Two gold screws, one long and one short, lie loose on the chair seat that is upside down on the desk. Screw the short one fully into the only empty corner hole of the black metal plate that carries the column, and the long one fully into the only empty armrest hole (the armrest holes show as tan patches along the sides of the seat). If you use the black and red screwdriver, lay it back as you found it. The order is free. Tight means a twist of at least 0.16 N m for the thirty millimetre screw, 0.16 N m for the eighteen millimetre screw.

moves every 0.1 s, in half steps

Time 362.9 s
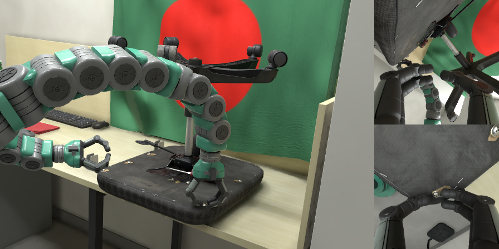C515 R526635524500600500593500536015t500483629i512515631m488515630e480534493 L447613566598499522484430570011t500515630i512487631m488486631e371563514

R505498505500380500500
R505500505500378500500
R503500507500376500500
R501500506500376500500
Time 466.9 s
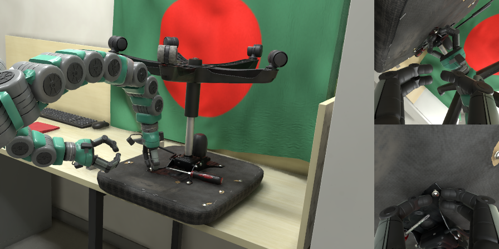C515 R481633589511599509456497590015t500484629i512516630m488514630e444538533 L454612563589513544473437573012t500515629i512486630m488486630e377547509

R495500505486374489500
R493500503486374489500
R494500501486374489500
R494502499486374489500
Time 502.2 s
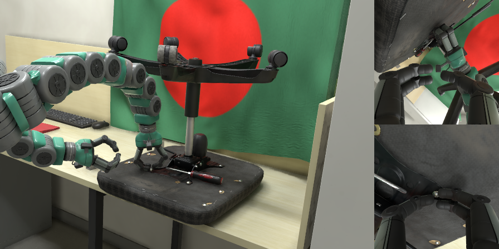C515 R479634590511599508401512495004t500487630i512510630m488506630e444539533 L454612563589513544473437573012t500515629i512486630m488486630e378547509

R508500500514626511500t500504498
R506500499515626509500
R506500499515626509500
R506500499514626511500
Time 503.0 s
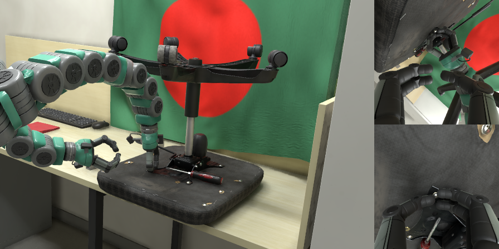C515 R481634588511599508516490598002t500488629i512509631m488506630e444538533 L454612563589513544473437573012t500515629i512486630m488486630e377547509

R503498494514626511500
R501498496514624511500
R499500496515624509500
R499500496515622509500
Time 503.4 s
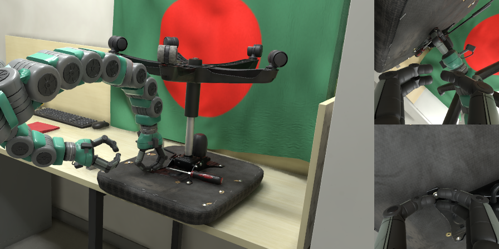C515 R480634587511599508586486549002t500489629i512509631m488506630e443538532 L454612563589513544473437573012t500515629i512486630m488486630e377547509

R498500498515620509500
R498500498514620511500
R496500499515620509500
R496500501513620509500
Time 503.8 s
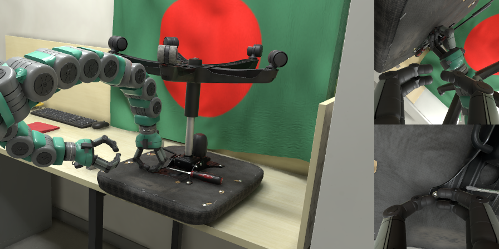C515 R479634587511599508594492467002t500489629i512509631m488506630e442537532 L454612563589513544473437573012t500515629i512486630m488486630e378547509

R495498503514620511500
R497498504514620511500t500503499i500496498m500499500
R497498506515622509500
R497498506513610509500
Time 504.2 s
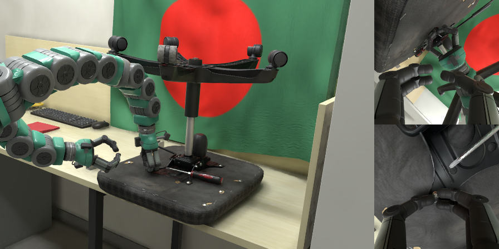C515 R478634587511599508537504407002t500489630i512509631m488506630e441538533 L454612563589513544473437573012t500515629i512486630m488486630e377547509

R499498504507566505500t500501499i500500499m500503501
R500500500502510500500t500497499i500504499m500507501
R500500498495444495500t500495500i500506500m500509501
R503498494489398492500t500495500i500506500
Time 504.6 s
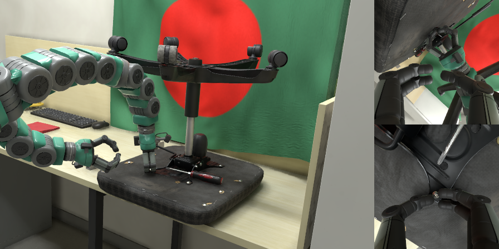C515 R478634588511599509524506403008t500486630i512512630m488511630e440538533 L454612563589513544473437573012t500515629i512486630m488486630e378547509

R505498495486380489500i500503500
R505500495486380489500t500499500
R504500499486380489500
R506500499485380491500
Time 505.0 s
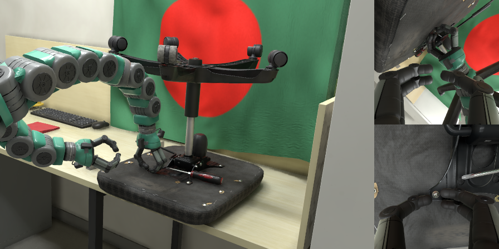C515 R479634587512599508589493454014t500483630i512515631m488515631e442537532 L454612563589513544473437573012t500515629i512486630m488486630e377547509

R506500499485380491500
R506500499487380491500
R506500501488380489500
R506500503488380489500
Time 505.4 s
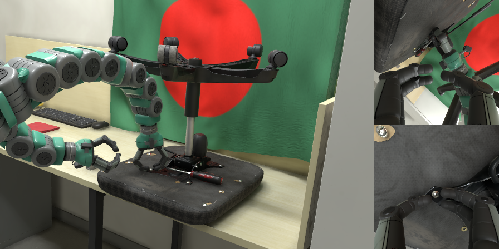C515 R480634587511599508595487527014t500483630i512515631m488515631e443537532 L454612563589513544473437573012t500515629i512486630m488486630e378547509

R503500505486378489500
R503498507486376489500
R503498507486376489500
R501498506485374491500
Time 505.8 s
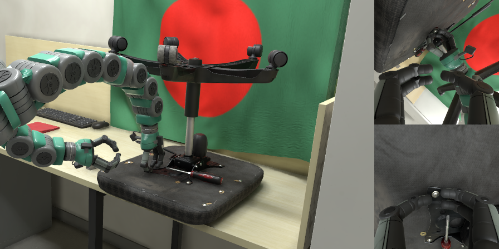C515 R481634588512599509530488595014t500483630i512515631m488515631e444538532 L454612563589513544473437573012t500515629i512486630m488486630e377547509

R499500506486374489500
R499500506486374489500
R497500506486374489500
R497498504486374489500
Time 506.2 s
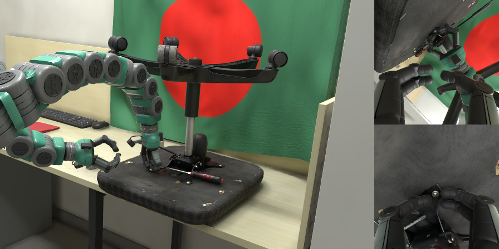C515 R481634589511599509444499583014t500483630i512515631m488515631e444539533 L454612563589513544473437573012t500515629i512486630m488486630e377547509

R493500503486374489500
R493500503486374489500
R494500501486376489500
R492500498486374489500
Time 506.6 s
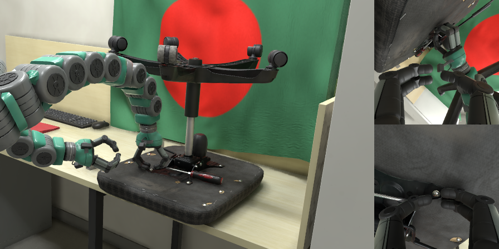C515 R480634590511599509402509520014t500483630i512515631m488515631e444539533 L454612563589513544473437573012t500515629i512486630m488486630e377547509

R494502497484374489500
R494502497485378491500
R498502498489414494500
R498500498
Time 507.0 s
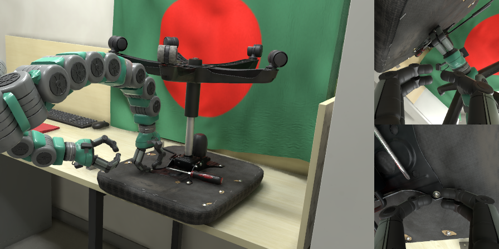C515 R479634589511599508422514438014t500483630i512515631m488515631e444539532 L454612563589513544473437573012t500515629i512486630m488486630e377547509

R498500500500492500500
hold
R500500500500500500500
Rt500503500i500498500m500498500
R502502500t500506500i500495500m500495500
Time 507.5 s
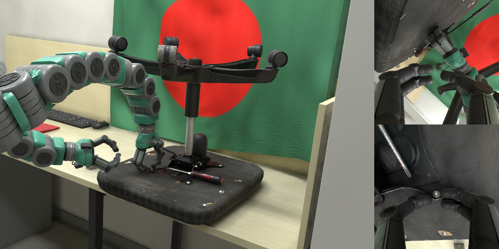C515 R478634589511599508428514432014t500484630i512514631m488514631e444539532 L454612563589513544473437573012t500515629i512486630m488486630e378547509

R502504500500504502500m500495500
R502502500503542505500t500504500i500495500m500495500
R504502503509588508500t500499500i500499500m500495500
R506502503513618509500m500495500
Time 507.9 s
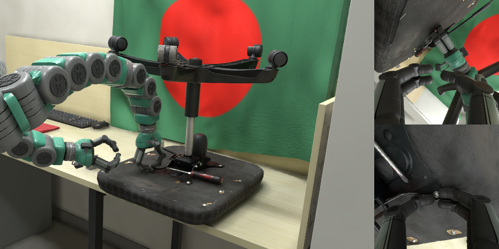C515 R479634589510599508416513447005t500488630i512511631m488509631e444540532 L454612563589513544473437573012t500515629i512486630m488486630e377547509

R506502503513626509500t500501498i500499499m500500499
R508500502513626509500t500504498i500497499m500498498
R508500500515628509500t500504498
R509500498515628509500
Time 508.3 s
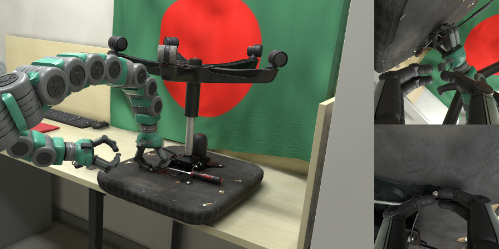C515 R480634590511599508410507542004t500489629i512510630m488510631e444540534 L454612563589513544473437573012t500515629i512486630m488486630e377547509

R507500495514626511500
R505500493512626511500
R504500491512628511500
R502502490513626509500
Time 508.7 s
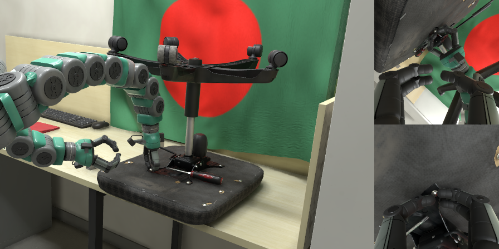C515 R481634589510599508465496594006t500489629i512509630m488514633e445540534 L454612563589513544473437573012t500515629i512486630m488486630e377547509

R500502490515628509500
R498502489514628511500
R496504489512628511500
R496504491512630511500
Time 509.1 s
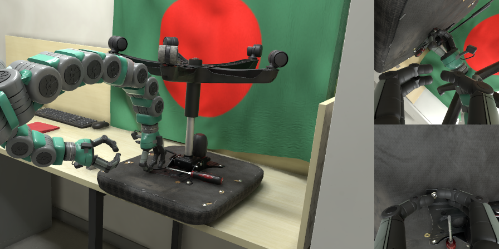C515 R480634589510599509558487580016t500486630i512508630m488531639e443538533 L454612564589513544472437573012t500515629i512486630m488486630e377547509

R503508486512632511500m500475490
R506508479510632512500i500499500 L500500500
R507510477506596509500t500503498m500474490 L500500500
R502508480503550505500t500502499i500499499m500479491
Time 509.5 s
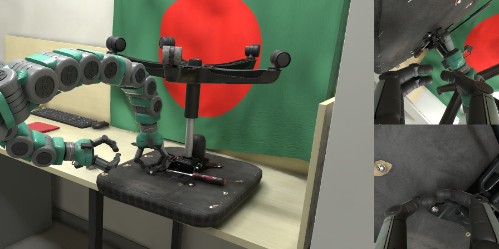C515 R480634589511599509598488514005t500491628i512507629m488520635e442539533 L454612563589513544473437573012t500515629i512486630m488486630e377547509

R501508482t500502499i500499499 L500500500
Ri500499499m500487494
hold
R500500500500500500500t500501500i500499500
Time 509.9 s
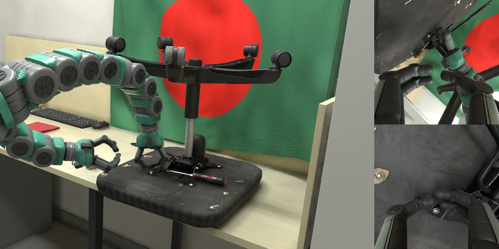C515 R480634589511599509599488509000t500493627i512506629m488513633e442539533 L454612564589513544473437573012t500515629i512486630m488486630e378547509

Ri500499500
Rt500502500i500498500m500493497
R498498498m500497499
Ri500498500m500497500 L500500500
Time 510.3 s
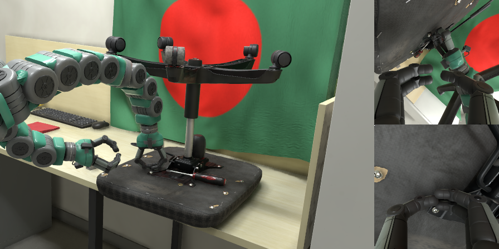C515 R480634588511599509599488509000t500494627i512505629m488504629e442539533 L454612563589513544473437573012t500515629i512486630m488486630e378547509

R498484498504502499500t500501500i500499500m500498500
R499456494513504498500t500499501i500501501m500500501 L500500500
R500438488519506496500i500500501
R499442482522512492500
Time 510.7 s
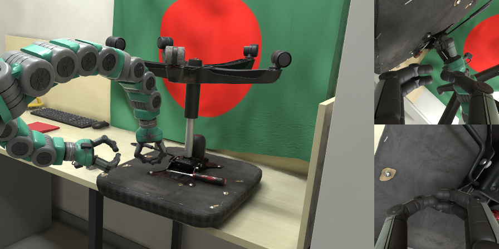C515 R480627587513598516599486505000t500493628i512505630m488504630e442531527 L454612564589513544473437573012t500515629i512486630m488486630e377547509

R501450476525516488500t500501500i500499500m500499500
R502460468525516488500t500503499i500497499m500497499
R506470460526516491500t500504498i500497498m500496498
R507478454526516491500t500502499i500498499m500497499
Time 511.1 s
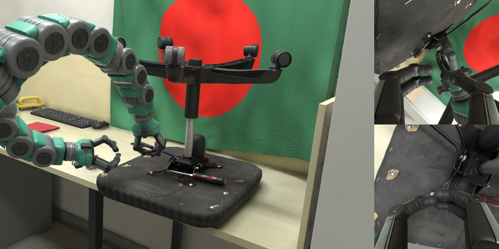C515 R481618582523592531597479491000t500495628i512504630m488503630e439518514 L454612564589512544473437573012t500515629i512486630m488486630e377547509

R508490461520512492500t500500501i500500501m500499500
R504494480i500500501
R503500496
Ri500499499
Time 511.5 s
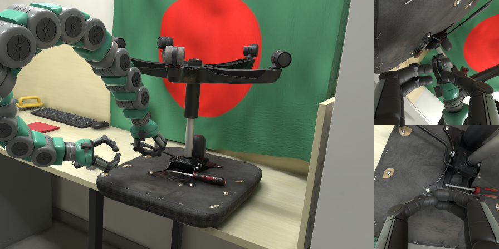C515 R482616577529588538596476484000t500494629i512504631m488503630e437515508 L454612564589513544473437573012t500515629i512486630m488486630e377547509

hold
Rt500499502i500502502m500502502
Rt500487511i500516512m500515511
Rt500464520i500542520m500537520
Rt500445515i500560514m500561514
